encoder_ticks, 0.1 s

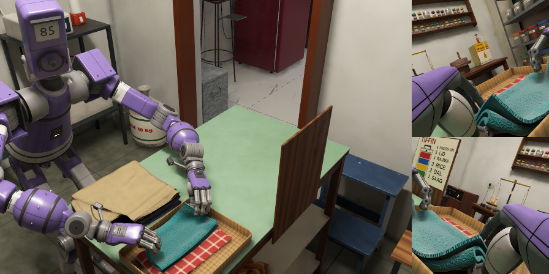R joints 114 40 -107 75 56 3 50, 706 -107 851, 34 47 -82, 80 32 51, 30, tips 15 24 124, 21 70 125, 4 69 125, -12 68 122. L joints 82 33 -50 74 75 -26 -6, 707 88 850, 33 -47 -82, -79 34 -51, 30, tips 15 -25 124, 21 -70 125, 4 -69 125, -12 -68 122. Torso joints 348. Base. Camera 1384 -612 1766, -56 63 -54, 75 66 -2
3342,2508,835,2898,2680,2086,2612,30,15,24,124,21,70,125,4,69,125,-12,68,122,2984,2419,1479,2891,2901,1748,1982,30,15,-25,124,21,-70,125,4,-69,125,-12,-68,122,348,0,0,2048

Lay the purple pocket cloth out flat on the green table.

3357,2503,814,2894,2684,2089,2623,29,15,25,124,21,69,126,4,69,125,-12,68,122,2987,2418,1478,2892,2890,1741,1998,28,15,-25,124,21,-69,125,4,-69,125,-12,-69,122,348,0,0,2048
